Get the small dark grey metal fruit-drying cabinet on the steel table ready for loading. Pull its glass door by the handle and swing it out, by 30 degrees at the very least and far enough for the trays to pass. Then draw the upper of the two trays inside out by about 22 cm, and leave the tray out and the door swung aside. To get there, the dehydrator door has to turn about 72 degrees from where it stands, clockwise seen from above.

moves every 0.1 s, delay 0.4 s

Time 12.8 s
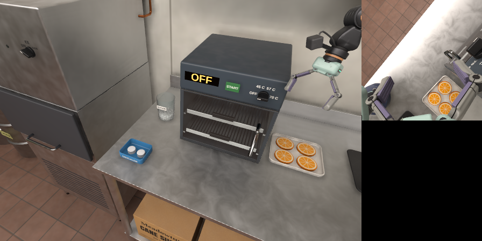C539 R577572356464590476448502586092e648524327

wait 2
R498502499501498501500
R495505498502495501500
R492509497505491502500
R490513496507487503500
R488517495509483504500
R486521494511479504500
R485523494514476505500
R485525494517473505500
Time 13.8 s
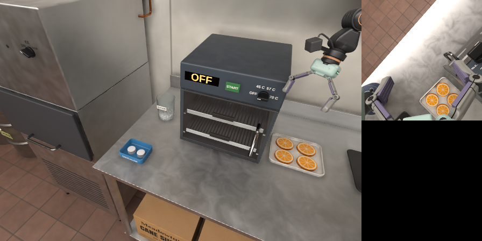C539 R576574356464590477442498582092e646523327

R487527495519471504500
R489528497521468503500
R492528498523467502500
R494527500525465501500
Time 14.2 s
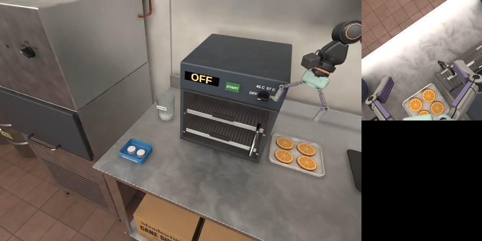C539 R571581353464591480424484563092e641523324

R497525501526465499500
R500522503526464498500
R503519505526465496500
R504516506525467494500e492498486
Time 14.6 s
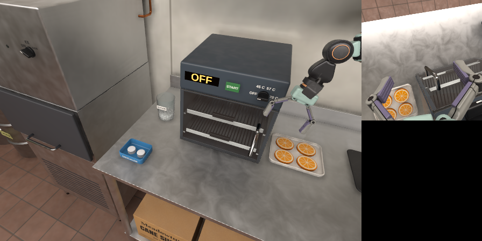C539 R567591352466594491408469524092e636523320

R505513506524469493500e492498486
R506510506521472493500e494498487
R507507506518475493500e496498489
R506505505515480493500
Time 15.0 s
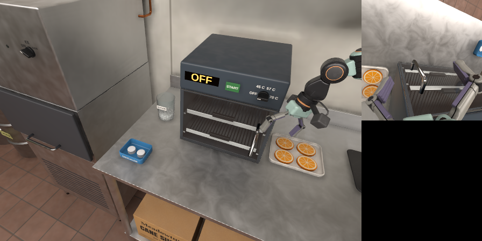C539 R567599354469595507408472474092e634522316

R504504504512485494500
R503502503508490496500
R502501502504494498500
hold
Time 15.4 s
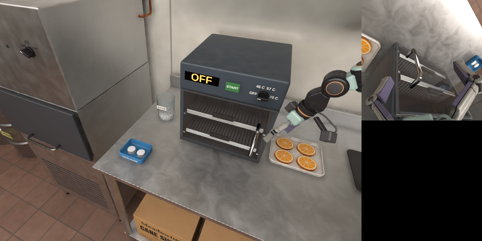C539 R569602356472594521421490440092e632521312

hold
hold
R498504502501500500460
R497508505501500501460
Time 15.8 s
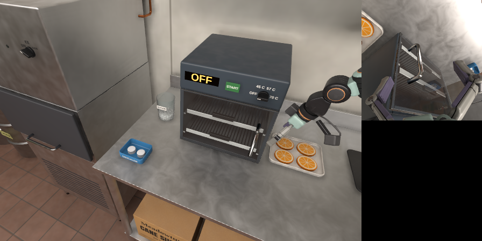C539 R570603357474593527429500430092e632521311

R494515510502500502460
R491521515503501503460
R489526519504501504461
R488528520504501504500
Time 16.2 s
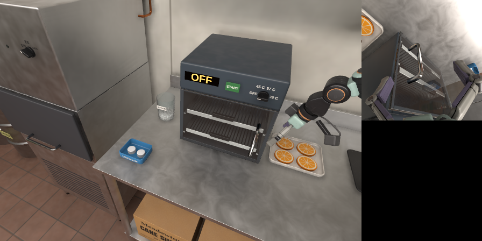C539 R570604357474593527429500430088e631522312

R489527520504501504500
R489526518
R490523515502500502500
R492521511
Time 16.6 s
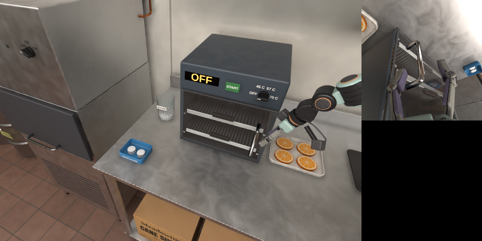C539 R566612363470590531428500430042e625525317

R494515507501500501500
R496510504
R498505502
hold
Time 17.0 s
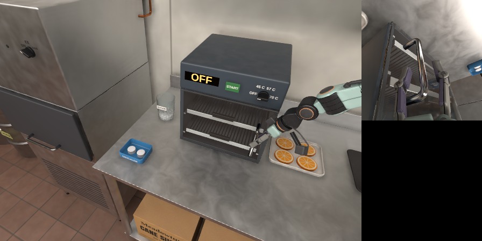C539 R562621369468589533428500431036e619530322

hold
R500500500500500500464
hold
hold
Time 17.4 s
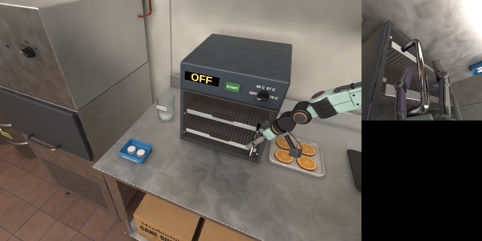C539 R562624370467588534428500431036e617532323

hold
hold
hold
hold
hold
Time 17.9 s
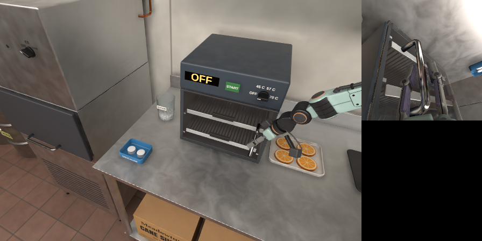C539 R562624370468588534428500431011e617532323

R499500498
R497500495
R491500487500502500500
R485500479500504500500
R477500471500506500500
R472500467500507500500
R467500465500508500500
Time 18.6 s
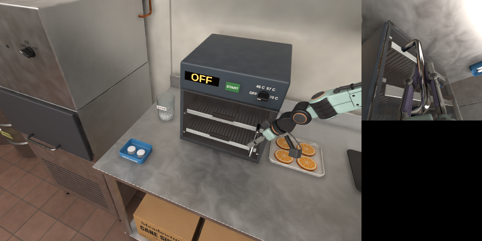C539 R561624369468588535427500432011e616532323

R464500465500509500500
R461500467500509501500
R460500469500509501500
R458500472500509501500
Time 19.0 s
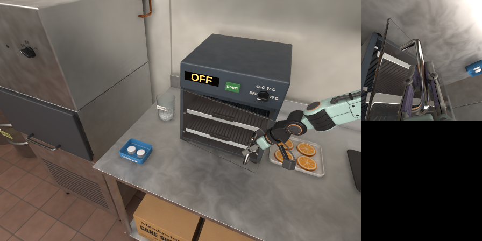C539 R552624358471588537421500438011e611534318

R457500475500509500500
R456500478500509500500
R458500481500509500500
R462500484500508500500
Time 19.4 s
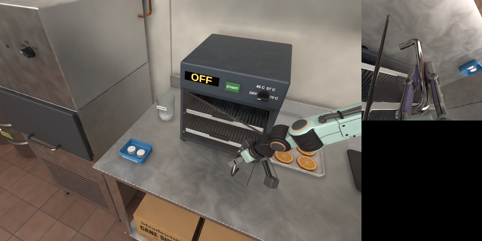C539 R538624347476588540414500448011e602540312

R468500488500506500500
R477500491500503500500
R486500494500501500500
R493500496
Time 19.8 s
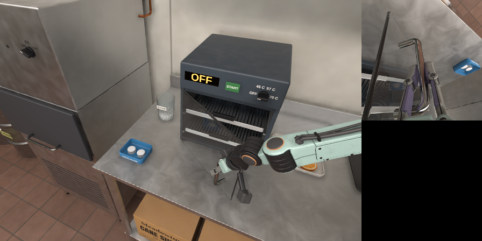C539 R524624340481588543409500459011e592552306

hold
R499500497499499500500
hold
hold
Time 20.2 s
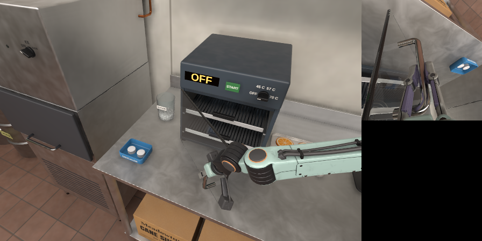C539 R517624338483588544407500463011e587560302

R500500500500500500500
hold
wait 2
R500500500
hold
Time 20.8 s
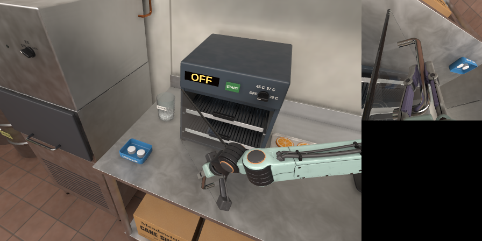C539 R517624338483588545407500463011e587560302

hold
hold
R500500500500500500519
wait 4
R502497498500499500500
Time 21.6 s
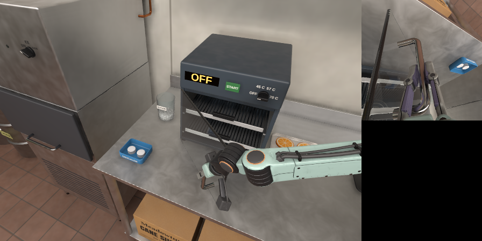C539 R517624337483588545407500463011e587561302

R504493493500497500500
R507486484500495501500
R509478476500493501500
R513470468501491502500
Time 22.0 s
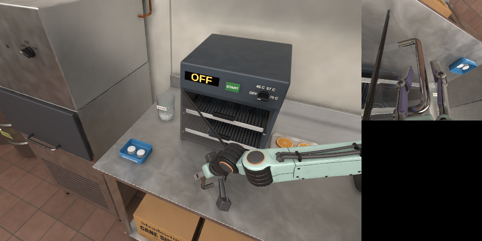C539 R517624337483588545407500463030e587560302

R516465464502489502470
R522466467502487502500
R527469476503485502500
R534476490503483503500
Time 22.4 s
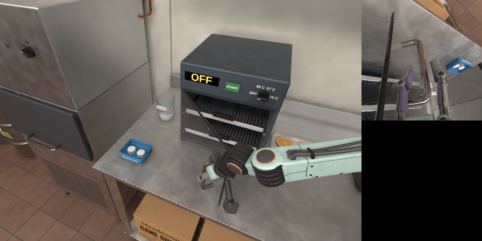C539 R519618332479588543409499458030e592550300

R539483503503480504500
R539489514503479504500
R533493520504478504500
R521495526504478503500
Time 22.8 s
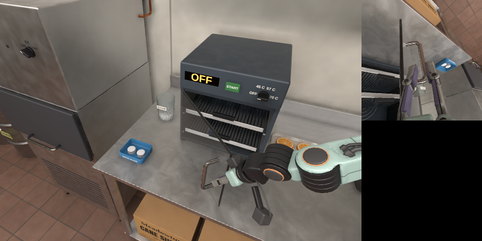C539 R527607321469585542418498443000e605535298

R508496531504478504500
R495497532503479504500
R486498531503480504500
R479499524504482503500
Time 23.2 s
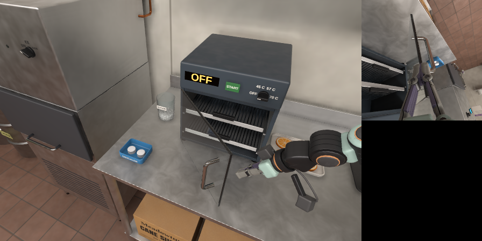C539 R540602326455582536435497424000e620525303

R475499515504484503500
R470500504504487504500
R465500495505489506500
R460501490507490508500
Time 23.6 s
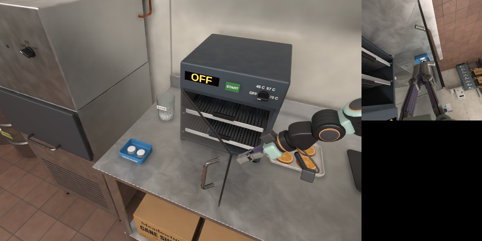C539 R538601337443578526457498410000e621525309

R456501488508490509500
R454501489509490510500
R453501491509490511500
R452502494510491511500
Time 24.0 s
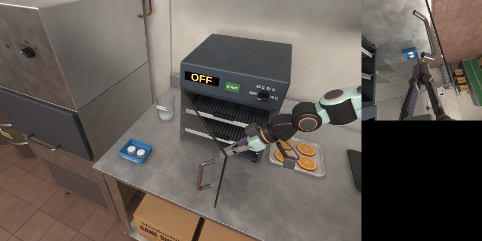C539 R527601338435573520472502404000e614530312

R452502497510492511500
R452502499510493511500
R454501502510494511500
R457501504510495510500
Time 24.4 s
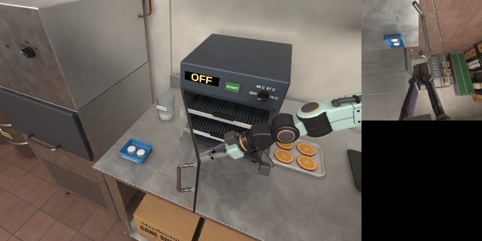C539 R511602334425563519483509402000e605537312

R460501506509496509500
R464501507508497508500
R468501508507498508500
R474501507506498507500
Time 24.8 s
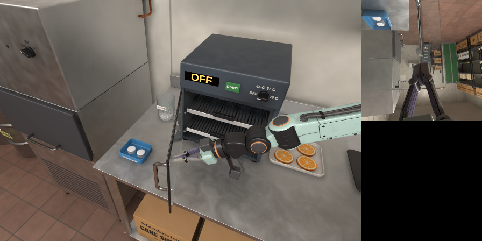C539 R494602334416550519489519402000e595549312

R480501506505499505500
R486501505503499503500
R491501503502500502500
R495500502
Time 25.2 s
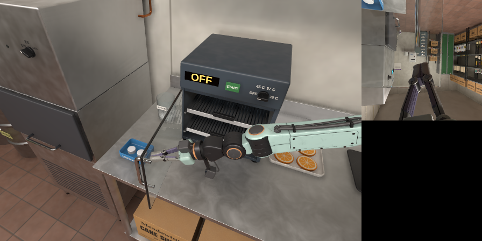C539 R481603336410539520491528404000e588561313

R498500501501500501500
hold
hold
hold
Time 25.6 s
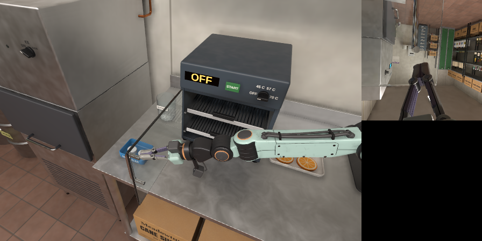C539 R477603338409535521491531405000e586567313

R501500500
R505500501500501499500
R512500502501502498500
R524500504503505495500
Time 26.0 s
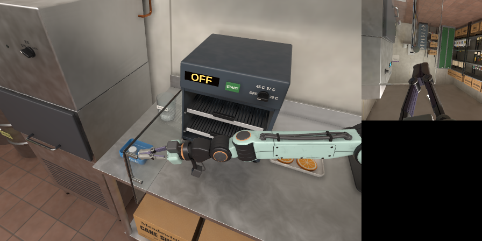C539 R476603338408534521491532406000e586567313

R536501506505507493540
R545501512507510491540
R550502517509512489540
R551502523510513487540
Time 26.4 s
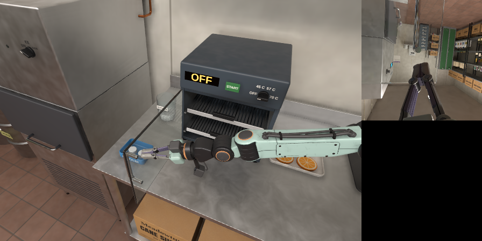C539 R480603338410536523489533406000e588562313

R550503526510514486530
R549503530510514486500
R548503530510514486500
R548503530510514486500
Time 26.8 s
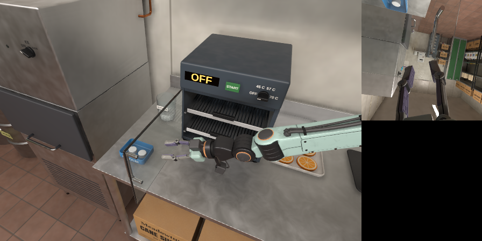C539 R496604344419543538482544412046e594549309

R548503529510515486500
R548503529510515486500
R548503529510514486500
R548503529510514487500
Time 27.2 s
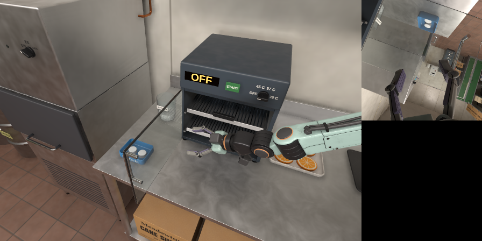C539 R513605354434550556476557422057e599542307

R547503529510514487500
R544502527509513488500
R538502523508511489500
R529501517506509492500
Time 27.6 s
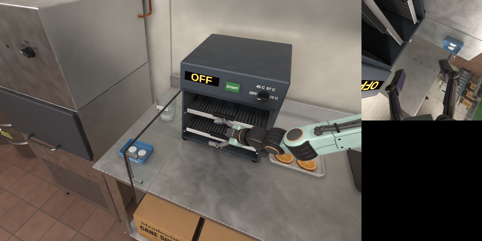C539 R530606364454551572474570434057e601540305

R519501511504506494500
R510501506
hold
hold
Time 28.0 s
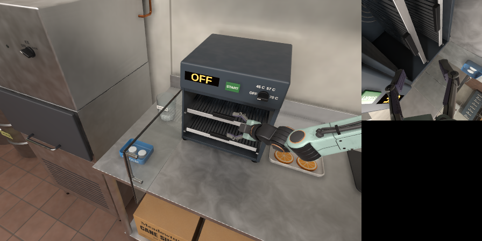C539 R544606373471548583476580445057e601540305

hold
R498502505
R496506511501500500500
R493511521
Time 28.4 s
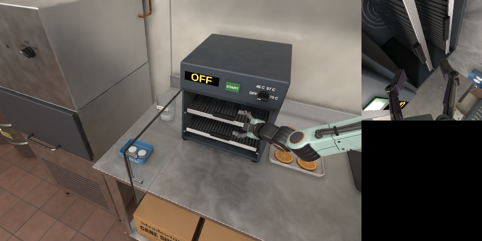C539 R547607375475547584477582447057e600540305

R491516529
R490518535
R489519536
R490518532
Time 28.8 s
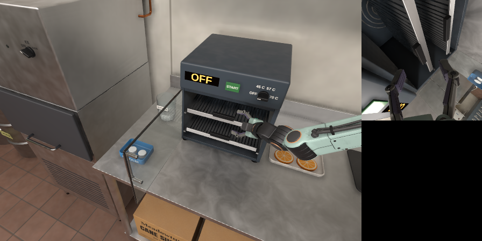C539 R546608378475547585477582448057e599542307

R492515527
R494511519
R496507513
hold
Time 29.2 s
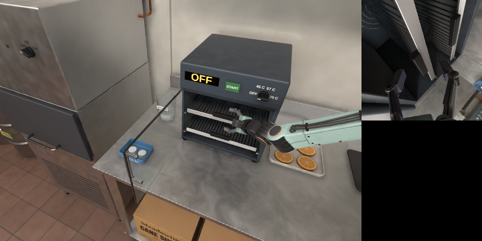C539 R542615390475547585477582448057e594551314

hold
hold
R500500500500500500460
R500500500500500500460
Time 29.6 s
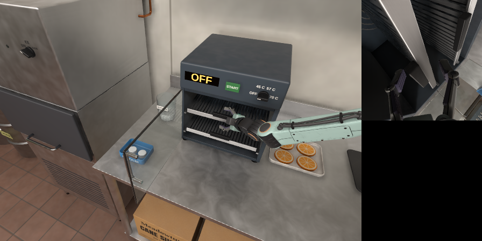C539 R540618396475547585477582448057e592555317

R500500500500500500460
R500500500500500500460
R500500500500500500460
R500499501500500500490
R500499501500500500490
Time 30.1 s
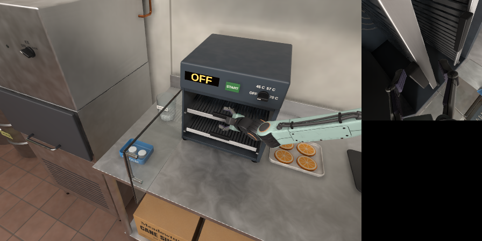C539 R540618396475547585477582448043e592556317

R500499501501500500490
hold
hold
hold
hold
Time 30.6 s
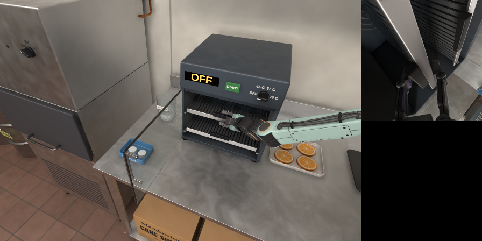C539 R540618395475547584477582447030e592555317

hold
R499499497501501500500
R496499491
R491499481
R486500470
R482500460
R479500455
R477500452
R477500451
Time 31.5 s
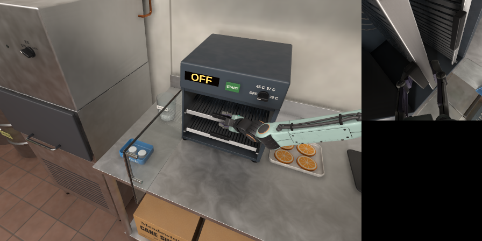C539 R538618391476548585476582447030e592556315

R476500450
R476500450
R476500450
R476501451
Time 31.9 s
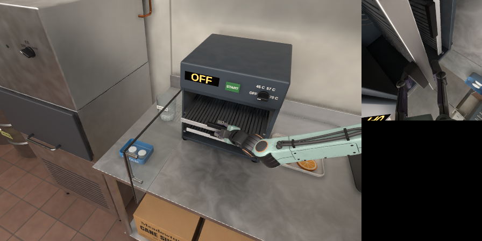C539 R532618377476548585476582447030e589557307

R477501453
R478501456
R481501463
R485501471
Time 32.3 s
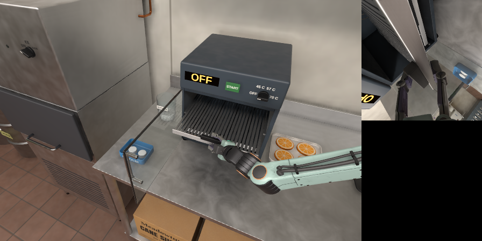C539 R525618361476548585476582448030e587560298

R489501481
R492501487
hold
hold
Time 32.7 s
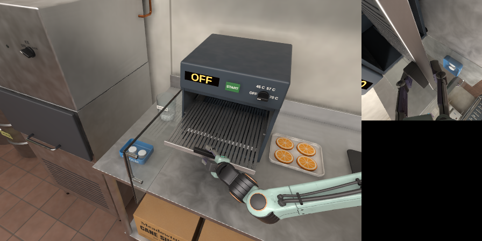C539 R519618348476548585476582448030e585565291

hold
R500500500500500500500
hold
hold
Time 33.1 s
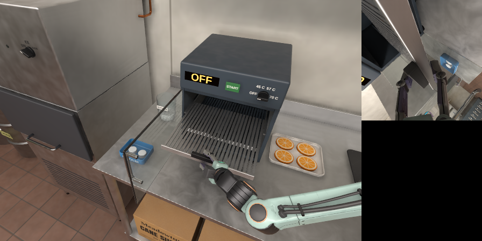C539 R518618346476548585476582447030e585566290

hold
R500500500500500500527
hold
hold
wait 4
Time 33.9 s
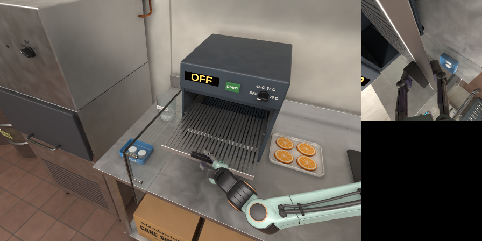C539 R518618346476548585476581447041e585566290

R499499496501499500500
R499497490
R502492482501499500500e503492496
R507486477500499500535e506485498
R515479473e510475499
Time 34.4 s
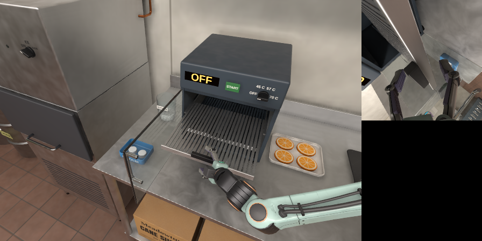C539 R518618346476548585476582447057e585566290

R521473471500500500500e514468498
R525471473e517466498
R525472478e518468499
R521478485e515475501
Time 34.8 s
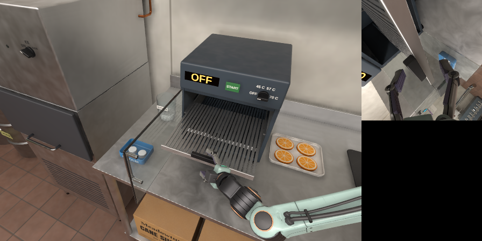C539 R519615339475547585476582448058e587561288

R516484491e511483502
R509491495e506491502
hold
hold
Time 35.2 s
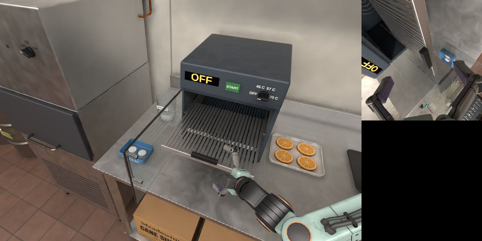C539 R528605330475547585477582448092e593550288

hold
hold
hold
hold
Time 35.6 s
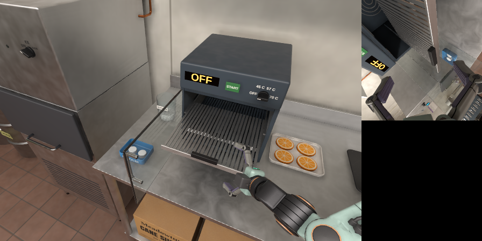C539 R531602329475547585476582448092e594548289

hold
hold
hold
hold
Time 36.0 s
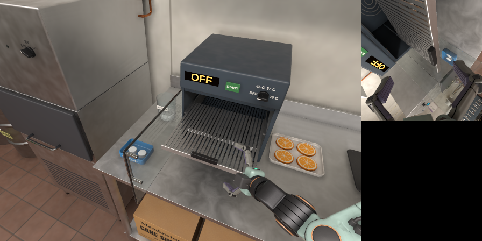C539 R531602329475547585476582448092e594548289

hold
hold
hold
